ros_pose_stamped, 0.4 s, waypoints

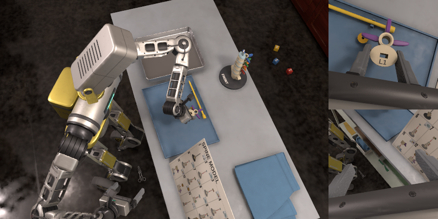R 283 -287 262, 18 78 -60, 95 3 32, 110. L 430 182 100, 42 39 -82, 68 -73 0, 43. Base. Camera 472 -455 1477, -12 41 -91, 95 30 1
right_pose: {position: {x: 0.2831, y: -0.2867, z: 0.2623}, orientation: {x: -0.573, y: -0.688, z: -0.398, w: 0.200}}
right_gripper: {position: 0.1100}
left_pose: {position: {x: 0.4302, y: 0.1824, z: 0.1000}, orientation: {x: -0.888, y: -0.350, z: -0.280, w: 0.108}}
left_gripper: {position: 0.0430}
base: {forward: 0.0000, left: 0.0000, turn_left: 0.000}

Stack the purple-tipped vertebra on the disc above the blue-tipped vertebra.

right_pose: {position: {x: 0.2830, y: -0.2865, z: 0.2623}, orientation: {x: -0.573, y: -0.688, z: -0.398, w: 0.200}}
left_pose: {position: {x: 0.5042, y: 0.2861, z: 0.1754}, orientation: {x: -0.896, y: -0.330, z: -0.280, w: 0.101}}
left_gripper: {position: 0.0330}
base: {forward: -0.0001, left: 0.0000, turn_left: 0.000}
